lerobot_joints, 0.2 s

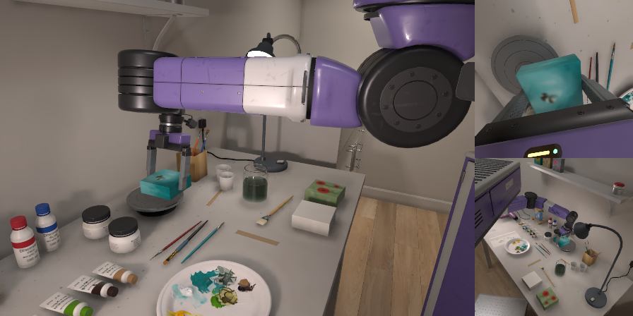R joints 32 90 100 78 93 93 24, 577 -515 102, 16 18 -97, -72 70 1, 102. Torso joints 352. Camera 641 320 481, -30 -89 -35, -95 31 1
{"j1.pos": 32.3, "j2.pos": 89.9, "j3.pos": 100.4, "j4.pos": 77.8, "j5.pos": 93.0, "j6.pos": 93.0, "j7.pos": 24.0, "grip.pos": 92, "t1.pos": 352.2}

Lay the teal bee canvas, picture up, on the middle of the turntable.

{"j1.pos": 37.2, "j2.pos": 88.6, "j3.pos": 101.0, "j4.pos": 66.1, "j5.pos": 94.2, "j6.pos": 91.3, "j7.pos": 30.8, "grip.pos": 83, "t1.pos": 352.2}
